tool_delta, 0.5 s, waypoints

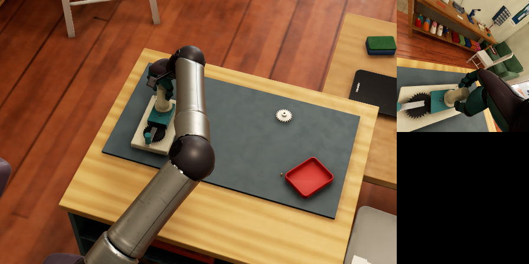R -103 1428 1230, 0 100 -1, -61 1 79, 35, tips 16 21 124, 24 71 125, 6 71 125, -10 41 59, -21 40 54. Base. Camera 1555, 0 80 60, 100 0 0

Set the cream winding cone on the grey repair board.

R500499502499501627501t500500500i500501500m500501500r500499506l500500505 B500500500
